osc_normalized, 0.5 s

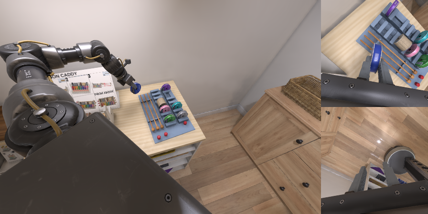R 446 -414 313, 0 0 -100, -98 -18 0, 40. L 459 568 197, 42 -7 -90, -4 -100 6, 18. Base. Head 40 50. Camera 109 50 706, 49 41 -77, 64 -77 0

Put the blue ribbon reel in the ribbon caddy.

[0.000, 0.000, 0.000, 0.000, 0.000, 0.000, 0.27, -0.742, 0.064, 0.205, -0.027, 0.134, 0.422, 0.81, 0.000, 0.000, 0.000, 0.000, 0.000]
